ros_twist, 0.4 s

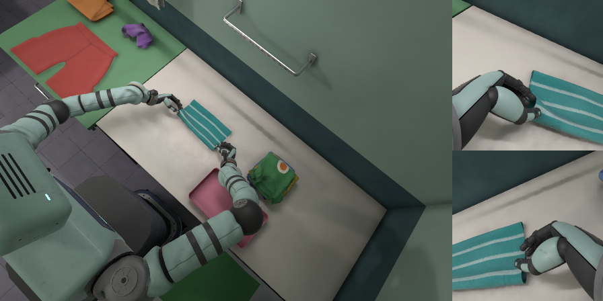R 578 -97 32, 9 88 -47, 85 -31 -43, 14, tips 13 26 104, 18 53 105, 3 53 105. L 579 153 30, 8 -88 -46, -85 -31 43, 14, tips 13 -26 104, 18 -53 105, 3 -53 105. Base. Camera 266 -272 1037, 29 13 -95, 65 -75 10

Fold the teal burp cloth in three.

right_twist: {linear: {x: -0.004, y: -0.029, z: 0.040}, angular: {x: -0.40, y: -0.14, z: 0.34}}
right_gripper: {position: 0.014}
right_thumb: {thumb_x: 0.000, thumb_y: 0.000, thumb_z: 0.000}
right_index: {index_x: 0.000, index_y: 0.000, index_z: 0.000}
right_middle: {middle_x: 0.000, middle_y: 0.000, middle_z: 0.000}
left_twist: {linear: {x: -0.005, y: 0.029, z: 0.043}, angular: {x: 0.39, y: -0.16, z: -0.35}}
left_gripper: {position: 0.014}
left_thumb: {thumb_x: 0.000, thumb_y: 0.000, thumb_z: 0.000}
left_index: {index_x: 0.000, index_y: 0.000, index_z: 0.000}
left_middle: {middle_x: 0.000, middle_y: 0.000, middle_z: 0.000}
cmd_vel: {linear: {x: 0.000, y: 0.000}, angular: {z: 0.000}}
